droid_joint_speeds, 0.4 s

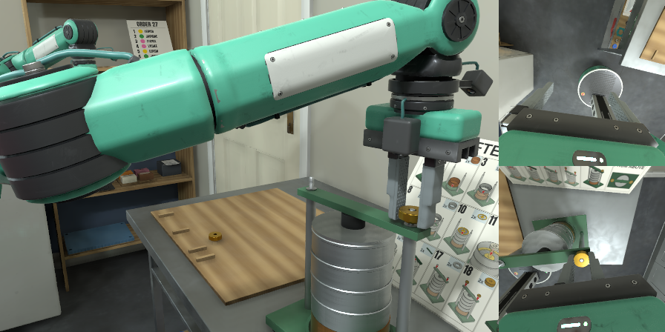R joints 113 72 -100 62 -89 104 -18, 553 -708 237, 0 0 -100, 14 -99 0, 26. L joints 113 69 -83 129 115 -107 64, 388 308 275, 0 0 -100, 0 -100 0, 110. Torso joints 544. Base. Camera 164 -1005 419, 49 83 -26, 86 -51 -2

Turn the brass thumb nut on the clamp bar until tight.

[-0.03, 0.01, 0.01, 0.01, 0.00, -0.02, 2.09, 1.00, -0.01, 0.01, -0.01, 0.01, -0.02, 0.02, 0.00, 0.00, 0.009, 0.000, 0.000, 0.000]
